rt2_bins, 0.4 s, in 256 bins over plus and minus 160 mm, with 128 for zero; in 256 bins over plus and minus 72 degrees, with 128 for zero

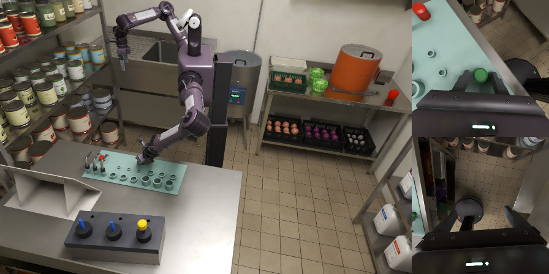R 484 -241 354, 0 0 -100, 0 -100 0, 110. L 330 299 27, 34 -45 -82, -80 -61 0, 51. Base. Camera 101 1407 1109, -8 -77 -63, -100 6 6

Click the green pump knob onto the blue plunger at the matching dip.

0 128 128 128 128 128 128 0 128 128 128 128 128 128 223 128 128 128
